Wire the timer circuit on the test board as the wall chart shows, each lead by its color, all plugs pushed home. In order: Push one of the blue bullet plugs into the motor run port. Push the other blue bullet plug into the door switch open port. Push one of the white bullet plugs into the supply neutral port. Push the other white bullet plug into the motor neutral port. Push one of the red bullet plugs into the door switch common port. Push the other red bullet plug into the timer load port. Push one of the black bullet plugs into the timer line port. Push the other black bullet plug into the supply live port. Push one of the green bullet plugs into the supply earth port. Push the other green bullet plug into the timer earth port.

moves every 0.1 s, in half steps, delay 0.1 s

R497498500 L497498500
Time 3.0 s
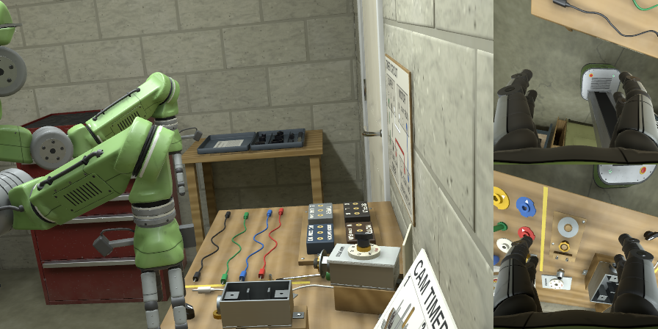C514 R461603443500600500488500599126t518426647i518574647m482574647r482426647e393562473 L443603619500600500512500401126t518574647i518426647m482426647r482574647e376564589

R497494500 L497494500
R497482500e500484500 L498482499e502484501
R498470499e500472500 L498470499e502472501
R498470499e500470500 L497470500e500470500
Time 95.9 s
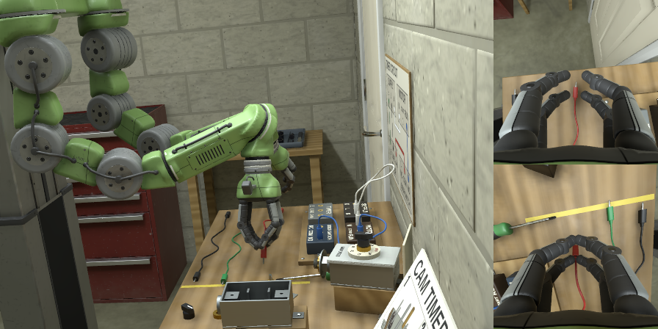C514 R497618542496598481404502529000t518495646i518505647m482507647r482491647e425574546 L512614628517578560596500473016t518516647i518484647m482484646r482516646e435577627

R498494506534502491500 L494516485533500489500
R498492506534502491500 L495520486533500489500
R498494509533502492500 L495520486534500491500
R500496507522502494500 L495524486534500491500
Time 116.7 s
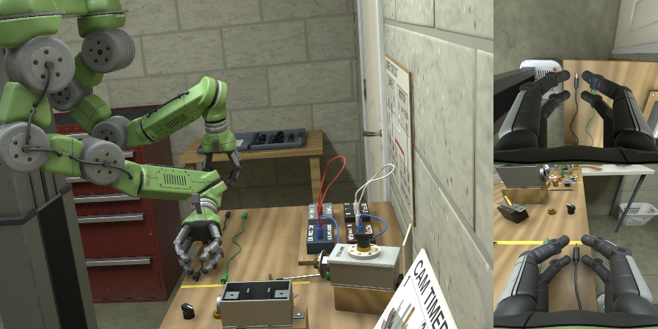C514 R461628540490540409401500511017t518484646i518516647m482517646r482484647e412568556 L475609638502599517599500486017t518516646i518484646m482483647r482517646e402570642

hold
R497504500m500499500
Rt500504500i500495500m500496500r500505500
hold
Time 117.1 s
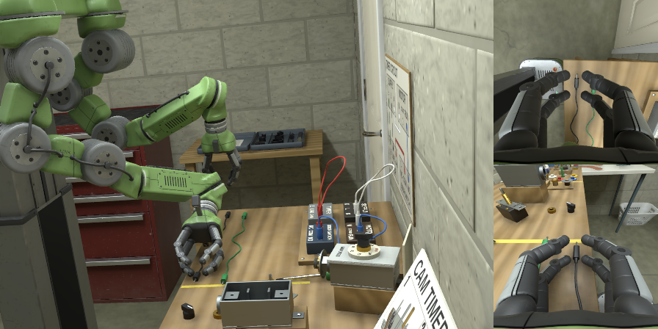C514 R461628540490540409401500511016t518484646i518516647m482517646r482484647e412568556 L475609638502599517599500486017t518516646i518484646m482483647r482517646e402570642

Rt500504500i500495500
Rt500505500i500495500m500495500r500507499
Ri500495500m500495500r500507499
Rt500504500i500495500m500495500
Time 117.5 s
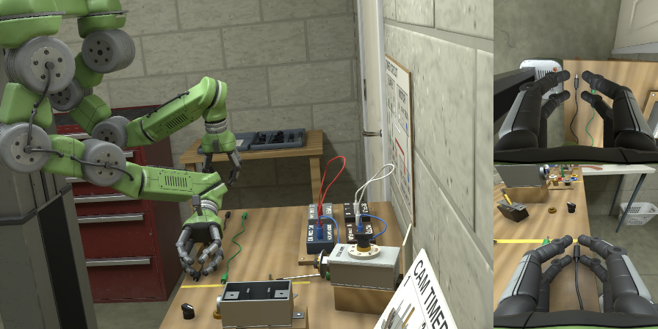C514 R461628541490540409401501511005t518489646i518510647m482513647r482486647e412569556 L475609638502599517599500486017t518516646i518484646m482483647r482517646e402570642

R494504498t500505500i500495500m500494500r500507499
Ri500496500m500494500r500508499
R494496495510502500500t500504500m500494500r500508499
R493482492524504498500r500509498
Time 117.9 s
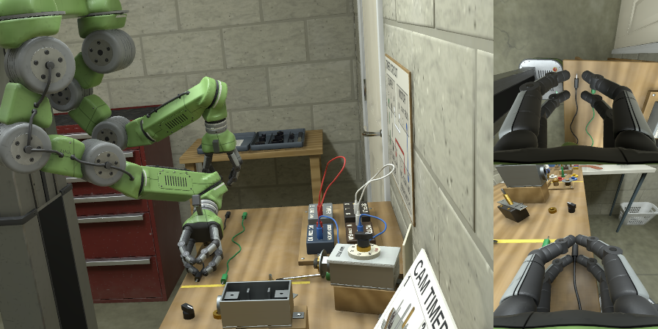C514 R461628541490543410401501511000t518493647i518507648m482508648r482489648e411568555 L475609638502599517599500486017t518516646i518484646m482483647r482517646e402570642

R496472492534504495500t500503498i500494497m500495497r500507496
R496470495536506492500t500509496i500486494m500487494r500514494
R496476499536506492500t500510496i500484493m500485493r500515493
R499482502538506493500t500511496i500484493m500484493r500516493
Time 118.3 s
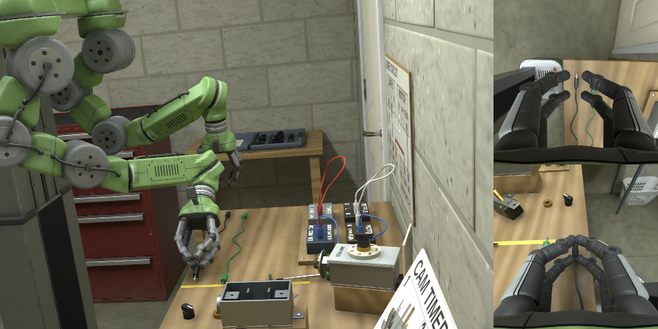C514 R460623540490565424401502515000t518495647i518506647m482507647r482490647e403567548 L475609638502599517599500486017t518516646i518484646m482483647r482517646e402570642

R499484502538506493500t500511495i500483492m500483492r500517492 L498504496508500499500
R499486502536506492500t500512494i500482491m500482491r500518491 L498510489522500497500
R499488502536504492500i500480490m500481491r500520491 L497514483534500495500
R499488502536504492500t500513493i500479489m500480490r500521490 L496516482539500494500
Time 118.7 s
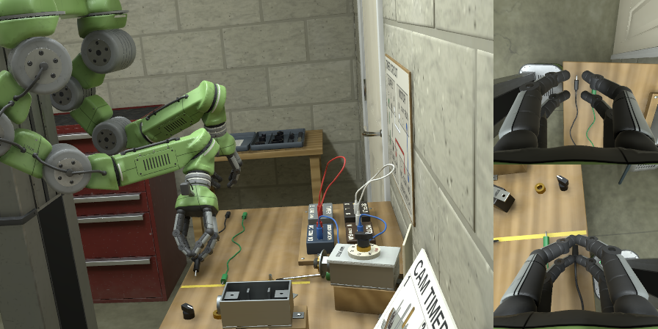C514 R460621541491583445402503520000t518495647i518506647m482507647r482491647e396568543 L475611637504595530599500486017t518516646i518484646m482483647r482517646e403571643

R499490502536506492500t500514493i500478488m500479489r500522489 L496516482539500494500
R498490503538506493500i500477488 L496516485538502493500
R498490503538506493500 L497518483538502493500e519492491
R498490503536506492500 L496520485536500495500e524488485
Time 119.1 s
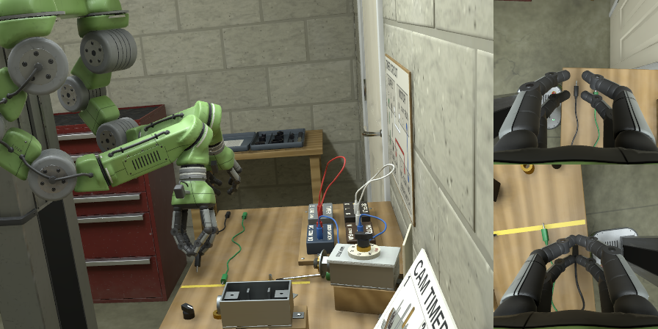C514 R460619542495595470403502524000t518495647i518506647m482506647r482491647e390569542 L475614634508583556599500485017t518516646i518484646m482483647r482517646e406571642

R499492504536506492500 L496520482536500495500e528492479
R498494506538506493500 L496522482536500495500
R498492506538504493500 L496524482536500495500
R496492505536506492500 L496526485536500495500
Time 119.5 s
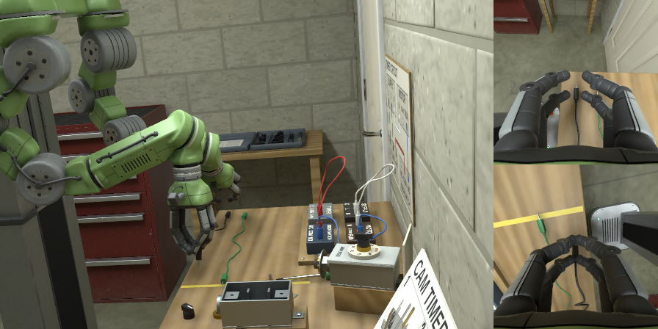C514 R461617544500600497404501529000t518495647i518505647m482506647r482491647e386572542 L474618631511564576599500486017t518516646i518484646m482483647r482517646e413570636

R498494503529504494500 L496530485538500496500
R499498502515502496500 L496534485538500496500
L496528489528502496500
L495514496514502498500
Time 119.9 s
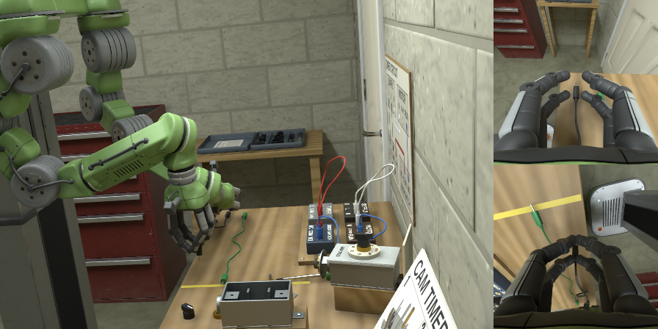C514 R461617545503599510405500531000t518495647i518505647m482506647r482491647e384573544 L474624628513542590599500485017t518516646i518484646m482483647r482517646e420568626

R499498502 L496504502503500500500
hold
hold
hold
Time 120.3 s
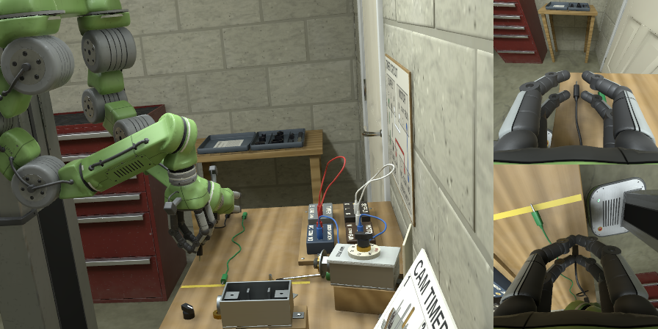C514 R461617545503599510405500531000t518495647i518505647m482506647r482491647e384573544 L474624628513540591599500485017t518516646i518484646m482483647r482517646e421568626

hold
hold
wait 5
R496500495e500502500 L501512498507500498500e514492481
R496500489e498498503 L504526498512500497500
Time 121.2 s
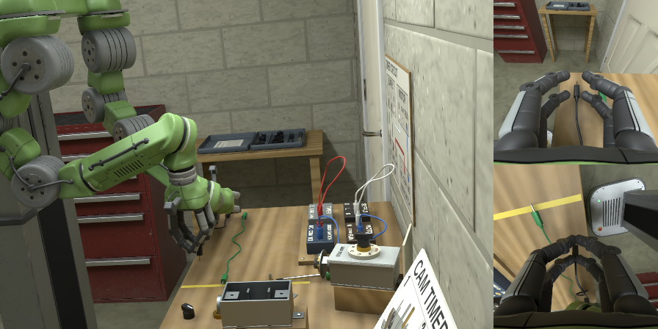C514 R460617545503599510405500531000t518495647i518505647m482506647r482491647e384573544 L474625628513539591599500486017t518516646i518484646m482483647r482517646e421568625

R498498486e498496503 L503524500511500498500
R497500488e499496502 L500514500
R498498493
hold
